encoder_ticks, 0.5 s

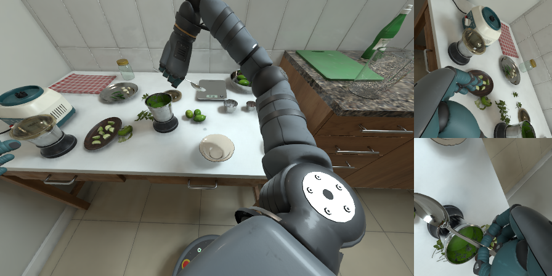R joints 96 51 -57 71 -82 103 57, 526 -283 992, 72 0 -69, -52 66 -54, 0, tips 18 40 105, 19 52 106, 6 45 63, -10 43 56, -22 42 51. L joints 52 53 -17 137 -118 79 -48, 441 99 1033, 40 -89 -23, -81 -46 36, 96, tips 15 12 123, 21 -106 124, 4 -106 125, -13 -107 122, -28 -104 102. Torso joints 574. Camera 111 -54 1212, 48 -45 -76, -68 -73 0
3137,2634,1398,2861,1117,3215,2693,0,18,40,105,19,52,106,6,45,63,-10,43,56,-22,42,51,2636,2654,1849,3607,702,2947,1507,96,15,12,123,21,-106,124,4,-106,125,-13,-107,122,-28,-104,102,574

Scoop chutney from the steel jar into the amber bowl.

3083,2584,1421,2970,1059,3015,2684,0,20,54,97,22,40,99,6,45,63,-11,42,56,-21,41,52,2635,2655,1850,3607,702,2947,1507,96,15,12,123,21,-106,124,4,-106,125,-13,-107,122,-28,-104,102,574
